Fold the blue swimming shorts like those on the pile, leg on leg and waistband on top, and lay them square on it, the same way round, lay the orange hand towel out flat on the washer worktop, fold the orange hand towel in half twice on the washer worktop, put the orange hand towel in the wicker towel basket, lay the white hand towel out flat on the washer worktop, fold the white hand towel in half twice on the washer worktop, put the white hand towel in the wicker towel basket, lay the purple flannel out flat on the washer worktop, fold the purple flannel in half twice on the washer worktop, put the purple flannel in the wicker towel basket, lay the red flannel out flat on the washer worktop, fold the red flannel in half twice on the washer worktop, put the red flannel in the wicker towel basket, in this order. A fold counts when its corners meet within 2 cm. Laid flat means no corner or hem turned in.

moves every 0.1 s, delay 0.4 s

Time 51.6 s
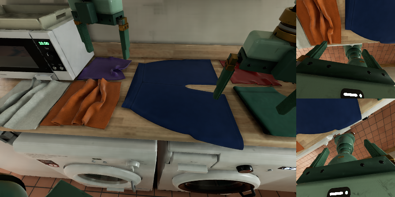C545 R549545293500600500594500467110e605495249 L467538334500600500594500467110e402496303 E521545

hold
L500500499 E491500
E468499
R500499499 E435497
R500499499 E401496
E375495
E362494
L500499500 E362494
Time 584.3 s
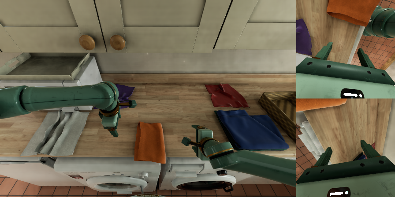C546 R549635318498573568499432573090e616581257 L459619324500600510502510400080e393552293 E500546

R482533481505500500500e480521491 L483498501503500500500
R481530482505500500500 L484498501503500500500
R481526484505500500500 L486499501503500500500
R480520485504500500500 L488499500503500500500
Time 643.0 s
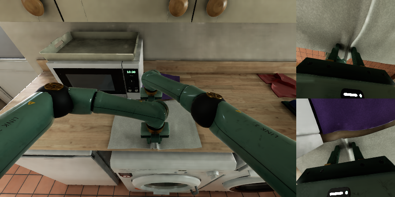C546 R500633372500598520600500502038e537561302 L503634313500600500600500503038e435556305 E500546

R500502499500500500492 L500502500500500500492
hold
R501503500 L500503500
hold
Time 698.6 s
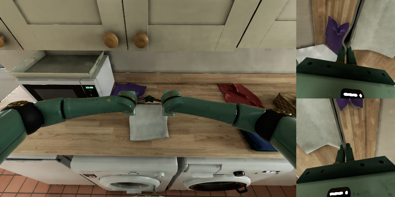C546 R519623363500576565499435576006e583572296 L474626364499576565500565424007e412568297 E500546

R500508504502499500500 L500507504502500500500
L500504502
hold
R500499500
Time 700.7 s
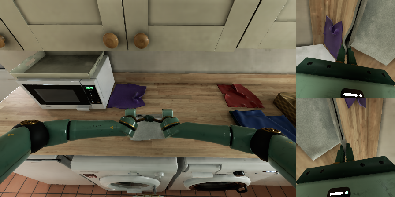C546 R519641352499565576499424565006e584585287 L475643353500565576500576435007e411581289 E500546

R499511488 L499510487503500500500
R499509491501500500500 L500508491
R500506494502500500500 L500506493
R500502497
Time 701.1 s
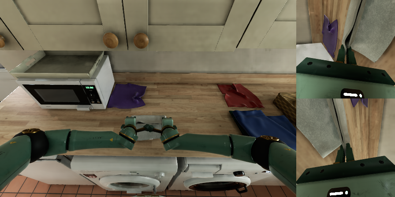C546 R519646346499562579500421562006e585588283 L475648346500562578501578438007e411586285 E500546

hold
hold
R500500500 L499500500501500500500
hold
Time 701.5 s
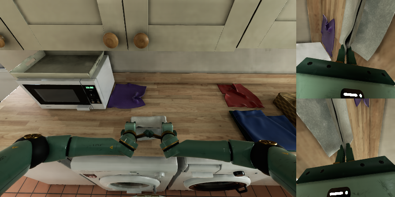C546 R519649343499560580500420560006e584590282 L475650343500561579501579439007e411587283 E500546

hold
hold
R500502498 L500502498
R500506496 L500506496
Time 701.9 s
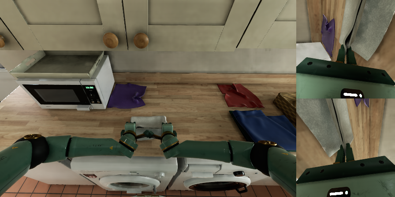C546 R519649343499560580500420560006e584590281 L474651343500560580501580440007e411588283 E500546

R500510495 L500509495
R500511494 L500511494
R500512494 L500512495e504503499
R501512495 L500513495
R500511496 L500511496
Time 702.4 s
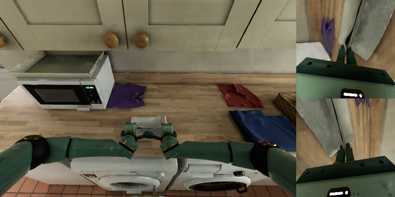C546 R519651342499560580500420560006e583591281 L474652342500560580501580440007e411589282 E500546

R500509497 L500509496
R500506498 L500507497
R500504498 L500505498
L500503499
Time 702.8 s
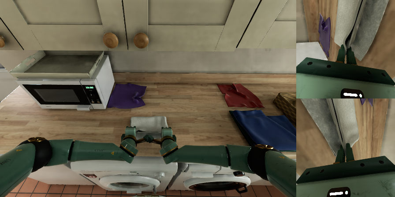C546 R519656340499560580500420560006e582593279 L475658340500560580501580440007e413590281 E500546

R500501499
hold
hold
R500496502499500500517 L500497502499500500515
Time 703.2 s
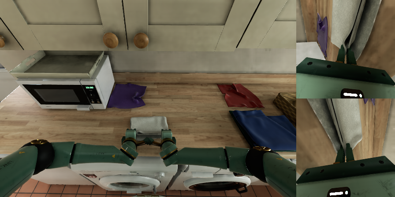C546 R519659340499560580500420560006e581594278 L475660339500560580501580440007e414591280 E500546

R500493504499500500511 L500494503499500500508
R500495503 L500494503
hold
hold
R500498500501500500511 L500499499500500500509
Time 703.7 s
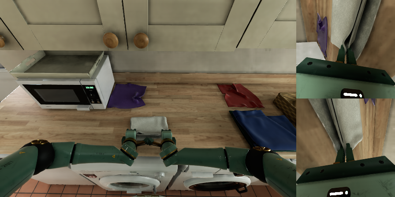C546 R519658340499561580500420561016e582594279 L475660339500560580501580440007e414591280 E500546

R500496497 L500497496
R500494493500500500503e504498500 L500495492500500500510
R500493488 L500495488
R501493485 L500496485
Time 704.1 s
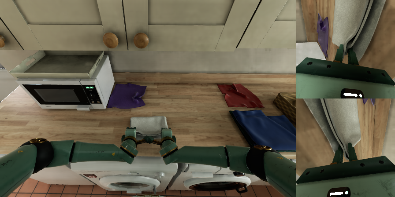C546 R519657341499561579500421561017e582593279 L475659340500561579501579439015e413591281 E500546

R500494484 L500496484
R500495485500500500503 L500496484500500500504
R500494486499500500500 L499495487e495500497
R500493487 L498494488499500500503
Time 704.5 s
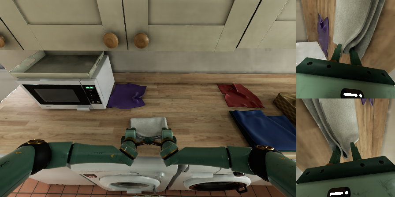C546 R519655337499561580500420561030e584593278 L475657336500561579501579439027e411591279 E500546

R499492488498500500500 L498492489498500500500
R500491489497500499504 L498490489498500500503
R500489490 L498489489498500501500
R500489490498501500500 L499488490497500501500
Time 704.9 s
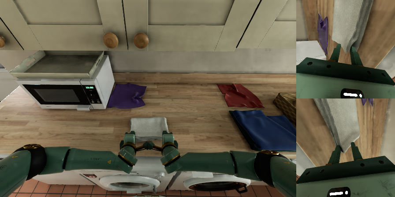C546 R519652331499561579500421561033e587594275 L474655330500561579501579439034e409592277 E500546

R500490492498501500500e503498500 L499487493
R500491494498500500503 L498488495499500500503
R500492496 L498491496499500500500
R500494497499500500500 L499494497
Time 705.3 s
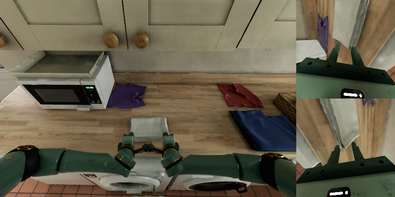C546 R520649327499563577499423563037e588595274 L474651326500563577500577437037e407592276 E500546

R500496498 L500496498
hold
hold
hold
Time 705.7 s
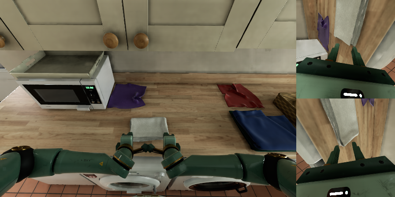C546 R520644323499566575499425566040e590594274 L473647323500566576500576434040e404591275 E500546

R500500501498503502500 L500500501498500500500
R501501502496507505503 L501501502496500500503
R501501503494510507500 L501501503495500500500
R501501504493511508500 L501501503494500500500
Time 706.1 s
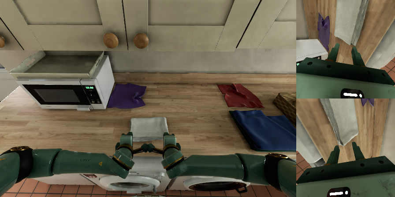C546 R520644323499566575499425566040e590594274 L473646323500565576500576435040e404591275 E500546

R501501504493512509500 L501502502493500500500
R501501504493512509500 L501502502493500500500e502494508
R501501503492512509500 L502502503494500500500
R500501504492513509504 L502502503494500500503
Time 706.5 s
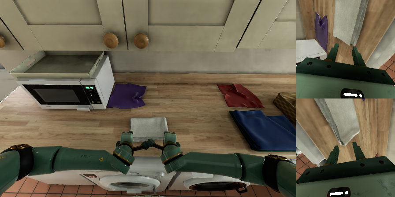C546 R520644325502572569515431571043e588595273 L473646324499571571500571429043e404590276 E500546

R500501504493513509500e496501502 L501502503493500500500
R500501503493512509500 L501503503493500500500
R501500504493512509500 L501503503494500500500
R501500504492512509504 L501502503494500500500
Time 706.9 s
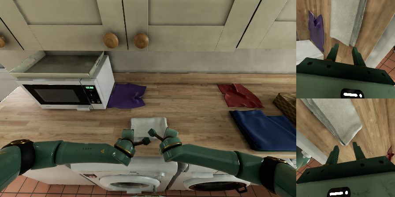C546 R520645327504580560537443573047e586597272 L474648325499577564500564423046e405588279 E500546

R500501503492512509500 L501503503493500500500
R500501503493513509500 L502503503493500500503
R500501504493513508500 L501503504494500500500
R500501504493513507500 L501503503493500500500
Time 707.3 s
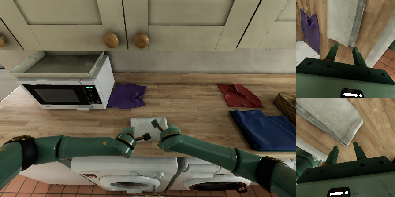C546 R520645328503586550557457570051e585597273 L474649327499583556500556417046e406586281 E500546

R501501504493514506500 L501503503493500500500
R501501504494515505503 L501504503493500500500
R501502504494515504500 L501505503493500500500
R501504504494515503500 L501504503492500500500
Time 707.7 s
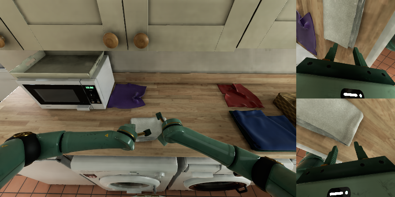C546 R520646330501592540574473561051e582598273 L475650328499588547500547412049e408585284 E500546

R501505504494515503500 L501504503492500500500
R501505504494515504500 L501505503493500500500
R501505504494515504500 L501506503493500500500
R501506503494515504500 L501506503493500500503
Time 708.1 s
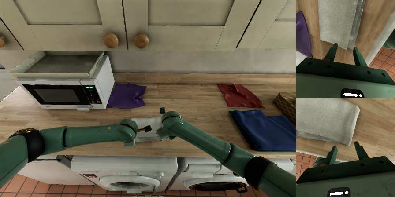C546 R521647332503595531588483545054e578599274 L475653330499593537500537407049e410583286 E500546

R501506504494515504500e493498506 L501506503493500499500
R500506504494514504500 L501506503493500499500
R500505504494513503500 L501506503493500500500
R501505502495511503500 L501505502494500500500
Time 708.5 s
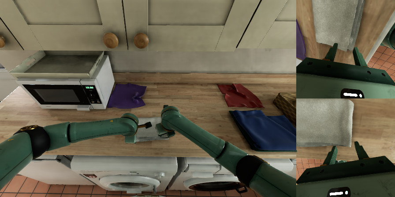C546 R521650334503598521596492525054e573599275 L476655331499596527500527404052e413583288 E500546

R500504501497508502500 L501503501496500500500
R500503501498506501500 L500502501498500500500
R500501501499503501500 L500501500499500500500
hold
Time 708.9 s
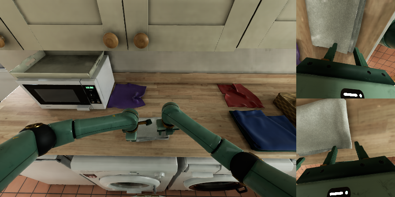C546 R522652336501599512600499507054e570599277 L476658333500598517500517402052e416582289 E500546

hold
hold
R500501499 L500501500500500500497
R501504499499500500497 L500503500500500500493
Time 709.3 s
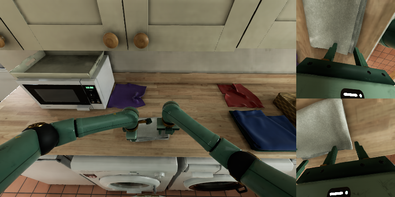C546 R522653336500599510600500501054e570599277 L476658333500599515501515401052e417582290 E500546

R501507499 L500504500501500500500
R500507499498500500500 L500504500501500500492
R500507499 L500504500
R500505500 L500504500
R500504500 L499503500500500500497
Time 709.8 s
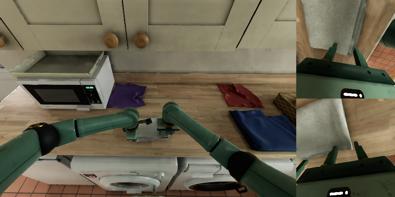C546 R522655336500600509600500501051e569599277 L476660333500599515500515401052e417583289 E500546

R500503499 L500502500
hold
hold
hold
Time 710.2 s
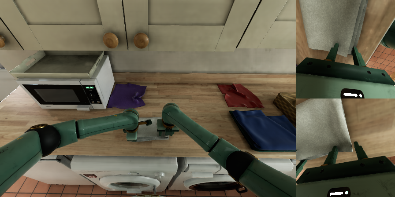C546 R522657336500600508600500501051e568599277 L476661333500599516501516401041e418583289 E500546

R500500500500500500489
L500500500500500500503
hold
hold
L500500499500500500497
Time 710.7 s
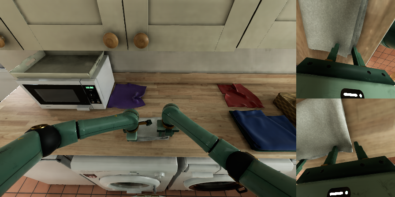C546 R522658336500600508600500501043e568599277 L476662333500599516500516401041e418584289 E500546

hold
hold
hold
hold
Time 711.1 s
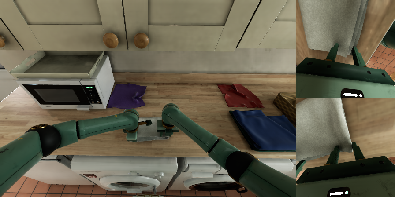C546 R522658336500600508600500501040e568599277 L476662333500599516500516401043e418584289 E500546

hold
hold
L500500500500500500503
hold
hold
L500500500500500500497
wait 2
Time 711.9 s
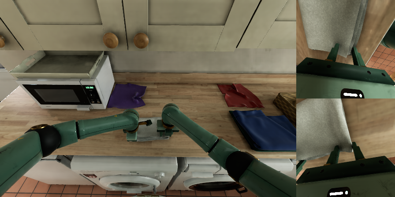C546 R522658336500600508600500501040e568599277 L476662333500599516500516401044e418584289 E500546

hold
hold
hold
L500500499500500500503
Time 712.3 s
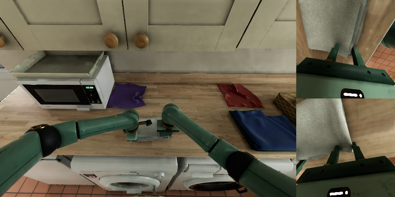C546 R522658336500600508600500501040e568599277 L476662333500599516500516401041e418584289 E500546

hold
hold
L500500500500500500497
hold
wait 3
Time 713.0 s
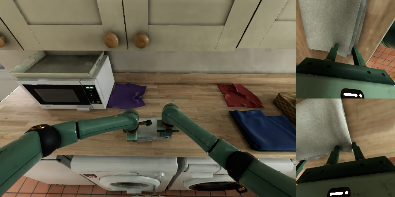C546 R522658336500600508600500501040e568599277 L476662333500599516500516401044e418584289 E500546

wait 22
R500499500500500500490
hold
hold
R500500499
hold
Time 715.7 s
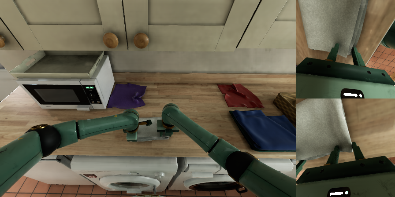C546 R522658336500600508600500501030e568599277 L476662333500599516500516401041e418584289 E500546

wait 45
R500500500500500500490
hold
R500499500500500500497
hold
R500500500500500500494
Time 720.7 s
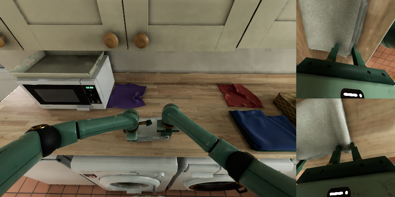C546 R522658336500600508600500501021e568599277 L476662333500599516500516401041e418584289 E500546

hold
hold
hold
R501499499500500500493
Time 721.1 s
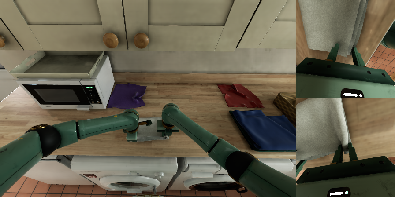C546 R522658336500600508600500501014e568599277 L476662333500599516500516401041e418584289 E500546

R501500499500500500493
R501500500
L499500500500500500503
hold
hold
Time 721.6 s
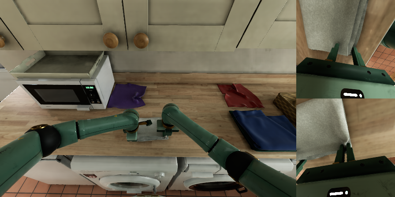C546 R522658336500600508600500501008e568599277 L476662333500599516500516401041e418584289 E500546

L500500500500499501497
hold
L500500499500500500500
hold
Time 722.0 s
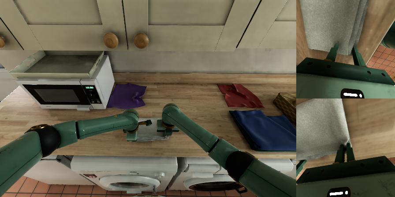C546 R522658336499600508600500501008e568599277 L476662333500599516500516401044e418584289 E500546

hold
L500500500
hold
hold
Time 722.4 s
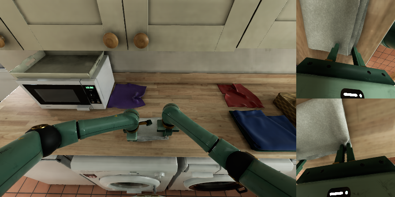C546 R522658336500600508600500501008e568599277 L476662333500599516501516401041e418584289 E500546

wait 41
L500501500
L500501500500500500493
L500500502
L500500503500500500490
L500500503
L500500503500500500496
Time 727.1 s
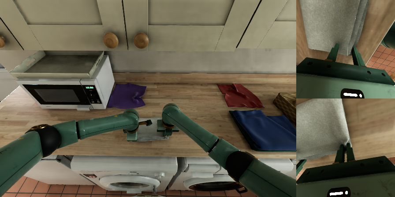C546 R522658336500600508600500501008e568599277 L476662333500599516501516401037e418584289 E500546

L500500504
hold
hold
hold
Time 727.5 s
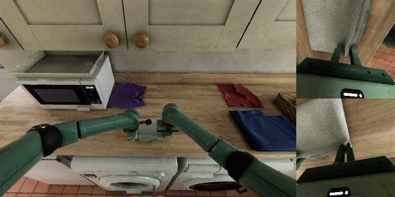C546 R522658336500600508600500501008e568599277 L476662335500599516501516401023e418584289 E500546

L499500502500500500490
L499499504500500500490
L500499504500500500493
L500499503500500500493
L500499502500500500493
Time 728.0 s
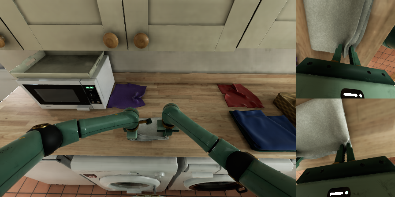C546 R522658336500600508600500501008e568599277 L476662335500599516501516401023e419583290 E500546

hold
hold
hold
R500497500 L499498500
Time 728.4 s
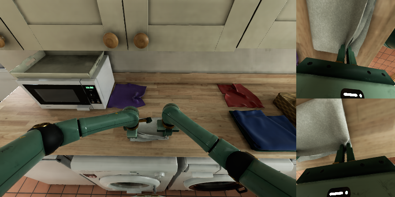C546 R522658336500600508600500501008e568599277 L476661337500599516500516401008e419583290 E500546

R500494500 L499495500
R500492500 L500492500
R500490500 L500491500500499501500
R500489500 L500489500
R500490500 L500489500
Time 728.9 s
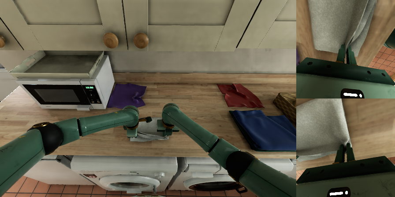C546 R522657336499600508600500501008e569599277 L476660337500599516500516401007e419582290 E500546

R500490499 L500489498
R500490498 L500489496
L499493495
R501500498 L500499496
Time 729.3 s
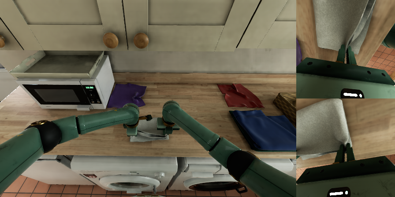C546 R522653336500600508600500501008e569598277 L476656338500599516501516401007e418581291 E500546

R500505497 L500506496
R500510497 L500510497
R500511498 L500511498
R500510498 L500510499
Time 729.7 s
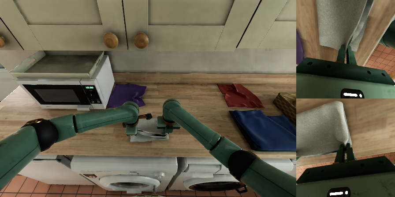C546 R522650336500600508600500501008e570598278 L476653336500599516501516401007e417580291 E500546

R500509499 L499509499
R501508499 L499508499
R500505499 L500506499
R500503500 L500504500
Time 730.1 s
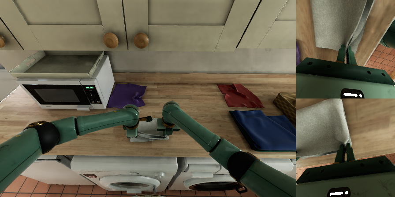C546 R522655335500600507600500501008e569599276 L476658335499599516501516401007e418582290 E500546

R500502500
hold
hold
hold
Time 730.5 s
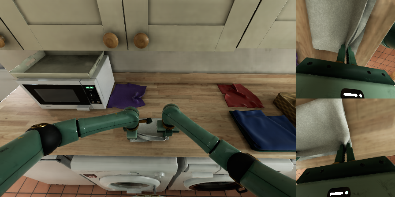C546 R522657335500600507600500501008e569599276 L476660335500599516501516401007e418583290 E500546

R500499500500501500511 L500501497499500500511
R500499500500501500532 L500501494497500500532
R501499500 L499501491495500500500
R501498500501500500510 L500500489493500500540
R501497499 L500498490493500500540
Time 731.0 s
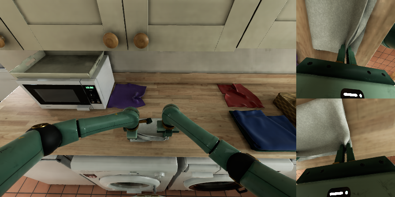C546 R522657335500600508600500501011e569599276 L476661335500599515501515401007e419583290 E500546

R500495499500500500505 L500496493495500500533
R500493500 L499494495497500500500
R500490501 L499492497
R500490500 L498491498
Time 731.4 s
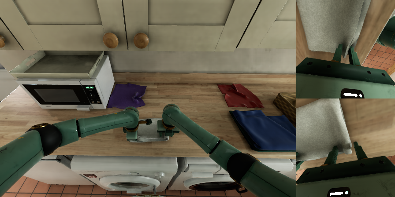C546 R522657335500600508600500501050e569600276 L476661331500600507501507400048e419583290 E500546

R500490499500500500503 L498491498501500500503
R500491499 L498491498
R500491499 L498491499501500500500
R500491499 L497491499501501500500
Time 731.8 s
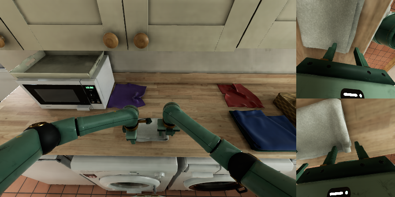C546 R522654335500600508600500501055e570599276 L476658329500600504501504400055e418582290 E500546

R501492500 L497492499502500500500
R500492499 L498493499
R500493499500500500503 L498494500501500500503
R500495499 L498495500
